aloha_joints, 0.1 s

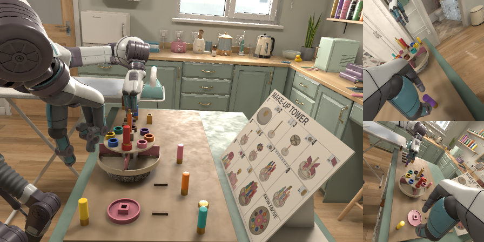R joints 133 72 -74 109 122 -81 -36, 621 -308 1062, 0 1 -100, 22 97 1, 20, tips 21 30 154, 23 86 155, 9 55 93. L joints 107 78 -60 136 104 -62 -14, 510 200 931, 1 -4 -100, -34 94 -4, 17, tips 22 -31 153, 23 -84 155, 9 -54 93. Torso joints 282. Camera 907 -739 1343, -19 90 -39, 97 23 7
[1.862, 1.359, -1.040, 2.380, 1.820, -1.090, -0.238, 0.15, 0.022, -0.031, 0.153, 0.023, -0.084, 0.155, 0.009, -0.054, 0.093, 2.324, 1.262, -1.289, 1.904, 2.136, -1.408, -0.623, 0.17, 0.021, 0.030, 0.154, 0.023, 0.086, 0.155, 0.009, 0.055, 0.093, 0.282]

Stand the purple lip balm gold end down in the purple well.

[1.832, 1.364, -1.053, 2.387, 1.791, -1.063, -0.247, 0.09, 0.022, -0.036, 0.153, 0.024, -0.080, 0.155, 0.009, -0.054, 0.092, 2.324, 1.262, -1.289, 1.905, 2.136, -1.408, -0.623, 0.17, 0.021, 0.030, 0.153, 0.023, 0.086, 0.155, 0.009, 0.055, 0.093, 0.282]
